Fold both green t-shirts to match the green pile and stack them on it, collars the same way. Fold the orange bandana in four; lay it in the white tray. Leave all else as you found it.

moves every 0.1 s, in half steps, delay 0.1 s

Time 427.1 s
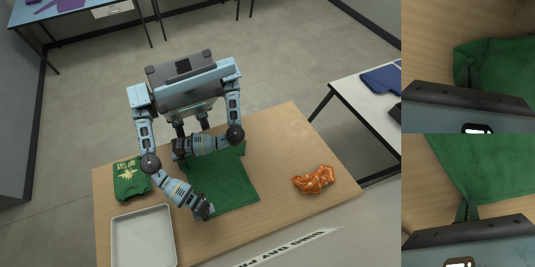C561 R490783274507599493594496533004e428711325 L452780356493600498594507532004e533717364

hold
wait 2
R504494502497500501500 L500482500
R506486502496500505500 L501462503
R507480503494500504500 L501454503
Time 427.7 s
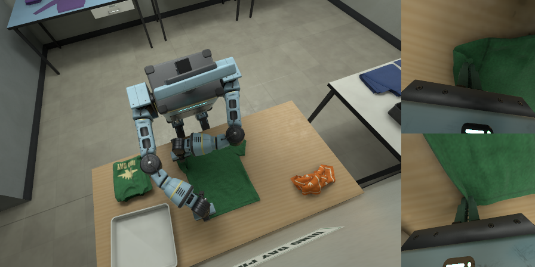C561 R491782274506599491594498533004e428710324 L452776356493600497594507532004e533715364

R507478503494500504500 L500458504
R502486501 L501474503
hold
hold
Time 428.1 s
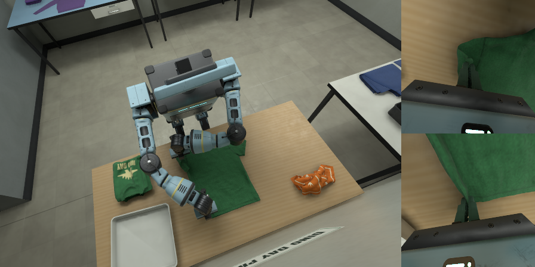C561 R492779275504599489594500533004e428708324 L452771356493600498594507532004e534712363

hold
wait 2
R504494502498500499500 L504484500
R507488503496500500500 L509468499
R509484504495500502500 L515460500499500502500
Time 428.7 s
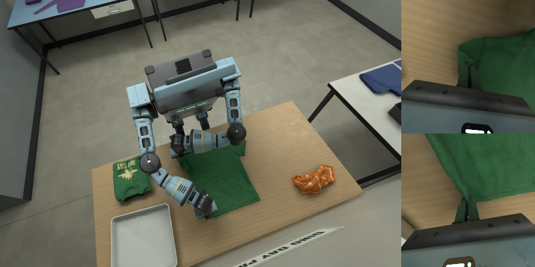C561 R492778275504599488594500533004e428707324 L453768356493600498594507532004e535710363

R509484504495500502500 L518460503
R514484504495500502500 L524460504
R516486504493502501500 L533460505499500502500
R522488509492502503500 L546462510498500504500
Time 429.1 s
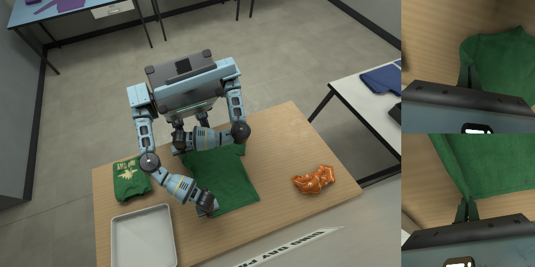C561 R495774276502598483595503532004e429705324 L459758357492600497594509532004e541705363

R526488511491500507500 L559466514498500506500
R530490510488500508500 L570476518499500508500
R530494510488500508500 L578488521498500510500e600498531
R530500510490500509500 L583504524497500512500
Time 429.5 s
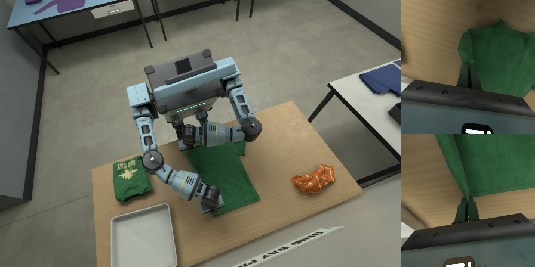C561 R501772278498597476594510532004e436703326 L471753360487599495594514532004e559704368

R528504510491502507500 L583518524496500514500
R525508508489502506500 L577530523496500516500
R521510507491502507500 L569538522495500513500
R517510507492500508500 L559546520495500511500
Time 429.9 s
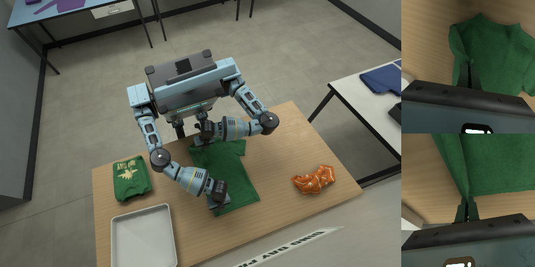C561 R506773280492594468594517530004e443704329 L489758365476597492591526531004e581710382

R515510506492500508500 L551550519497500512500
R511512505493500506500 L541550515498500510500
R511512505496500505500 L534546512497500507500
R508512501498502506500 L525542508498500506500
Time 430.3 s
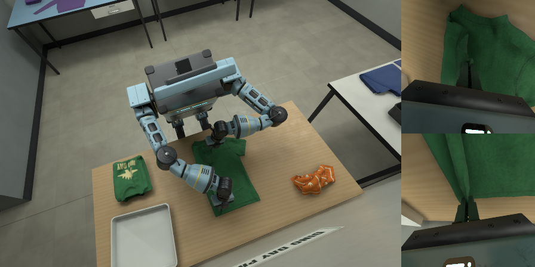C561 R509775281488592464593524528004e449706332 L499768369468594489589534531004e593717396

R506510500 L521540507498500504500
R506510502498500504500 L517536505498500504500
R504510502 L512530503
L507518503
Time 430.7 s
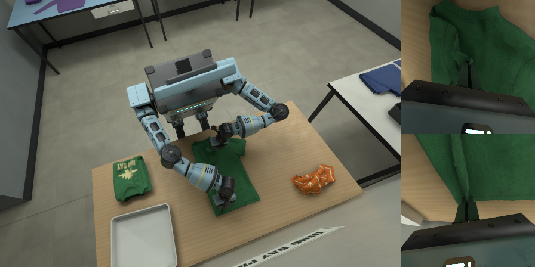C561 R511778281485591463592527528004e453708334 L504776370465593488588537530004e596721403

hold
L500500500
hold
R500500500500500500506 L500500500499500502506
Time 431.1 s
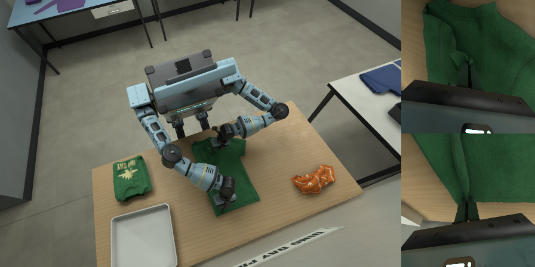C561 R511778281485591463592527528007e453708334 L504778370465593488588537530005e596722403

Le503492499
R502498501500500500514 L502498501500500500514
L504496502
R506498502500500500519 L507496503500500500519
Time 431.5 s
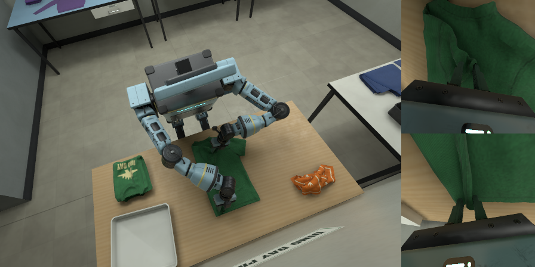C561 R511778281485591463592527528024e453708334 L505777371464593488588538530023e597720403

R517498507 L521496507
R532496511 L536496513
R543494516 L550494516501500498500
R543490518502500496500 L553490518502500494500
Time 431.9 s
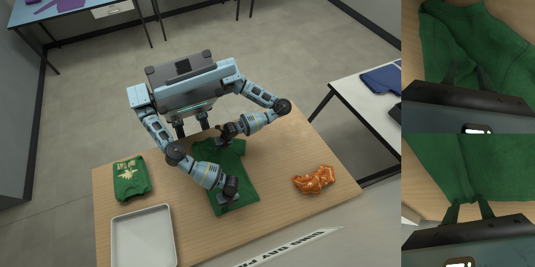C561 R519777284485592463592527528042e460709339 L513776374465593488588537530042e602718411

R525478517502498490500 L547480513505500489500
R505466513504498486500 L536468506506500485500
R489454511506498485500 L526456500507500483500
R485448515506498485500 L521450496506500485500
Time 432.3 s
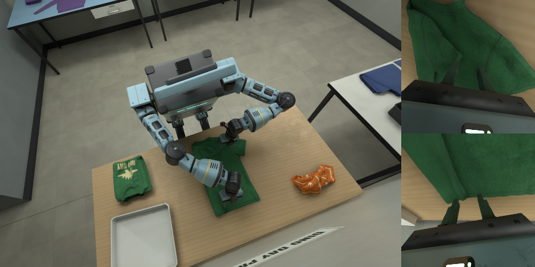C561 R520770287493593465594518529042e454704334 L520770375474596491591527531042e604711413

R482450517505498489500 L515452495504500486500
R481456514504498491500 L511458494503500488500
R482462508503498493500e460470481 L507464494503500493500
R485472505 L504472495502500494500
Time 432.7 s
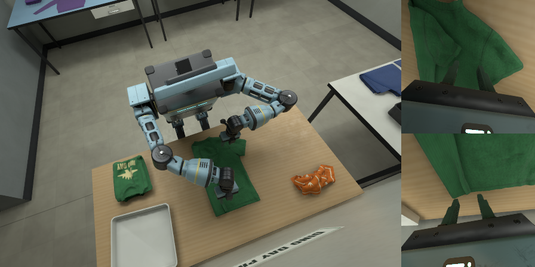C561 R516760290501595467594510531042e442696328 L523760374482598494593519532042e604705410

R492484503501500498500 L503484497
hold
hold
R500500500
hold
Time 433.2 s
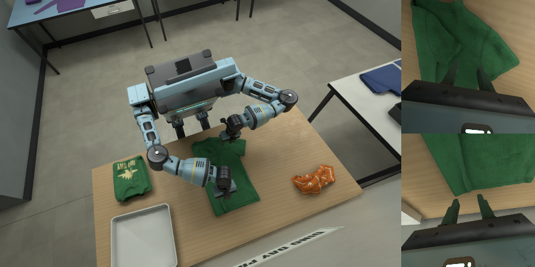C561 R515758290502595468595509531042e440695327 L523758373483598494593518532042e603704409

B500504502
B501511505
B501519509
B502526512
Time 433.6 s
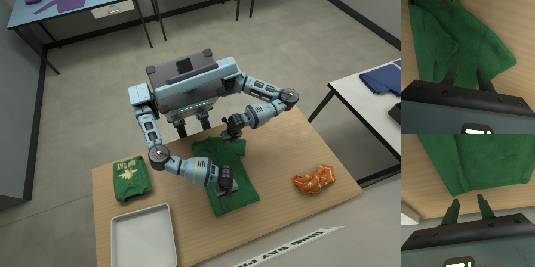C561 R521758292503595468594509533042e446695328 L528758375484598494593517533042e608704412

B502530513
B502531514
B502530514
B502527513
